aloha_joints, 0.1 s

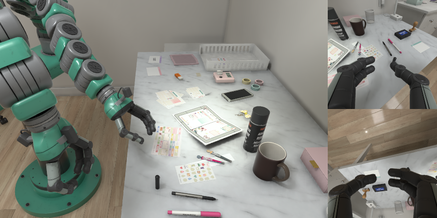R joints -4 16 20 10 -16 24 -131, 754 -490 939, 28 2 -96, -22 98 -4, 22, tips 0 -20 130, 12 19 130, -12 19 130. L joints -86 18 35 12 -107 9 173, 785 -247 883, 82 -15 -55, -18 -98 0, 33, tips 0 26 146, 12 -24 147, -12 -24 147. Camera 1047 -738 1364, -31 76 -58, 92 38 1
[-1.506, 0.309, 0.612, 0.206, -1.863, 0.158, 3.021, 0.26, 0.000, 0.026, 0.146, 0.012, -0.024, 0.147, -0.012, -0.024, 0.147, -0.067, 0.285, 0.345, 0.170, -0.282, 0.415, -2.278, 0.18, 0.000, -0.020, 0.130, 0.012, 0.019, 0.130, -0.012, 0.019, 0.130]

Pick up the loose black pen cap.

[-1.502, 0.367, 0.571, 0.179, -1.680, 0.135, 2.992, 0.27, 0.000, 0.026, 0.145, 0.012, -0.024, 0.146, -0.012, -0.024, 0.146, -0.067, 0.286, 0.345, 0.169, -0.281, 0.416, -2.279, 0.18, 0.000, -0.020, 0.130, 0.012, 0.019, 0.131, -0.012, 0.019, 0.131]
